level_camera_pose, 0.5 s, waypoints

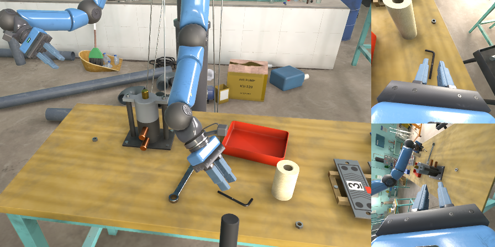R -445 411 951, 75 50 -43, -64 71 -30, 26. L 103 604 572, 58 71 -40, -57 0 -82, 26. Base. Camera 662, -1 58 81, 100 2 0
R389603488575550457436571470026 L526651393558571460443500418026 B500500500

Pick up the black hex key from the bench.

L526661393556571458440500420026
